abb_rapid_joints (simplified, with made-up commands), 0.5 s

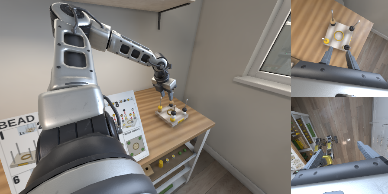R joints 6 138 21 91 -38 109 -163, 305 -352 446, 0 0 -100, 0 -100 0, 110. L joints 0 125 -16 111 -74 44 32, 418 462 187, 40 10 -91, 25 -97 0, 42. Torso joints 367. Base. Head 62 30. Camera 83 80 465, 41 77 -50, 88 -47 0
T_ROB_R: MoveAbsJ [6.0,138.1,20.6,90.8,-38.2,108.8,-163.4], v10, fine, tool0;
T_ROB_R: g_MoveTo 110.0;
T_ROB_L: MoveAbsJ [0.1,125.0,-15.6,111.2,-73.6,44.0,31.9], v10, fine, tool0;
T_ROB_L: g_MoveTo 42.0;
Set_torso [366.7];
Set_base [0.0,0.0,0.0];
Set_head [61.9,29.7];

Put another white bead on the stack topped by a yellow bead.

T_ROB_L: MoveAbsJ [18.4,129.7,-40.4,110.0,-70.7,43.4,31.6], v300, fine, tool0;
T_ROB_L: g_MoveTo 41.8;
Set_head [61.8,29.7];
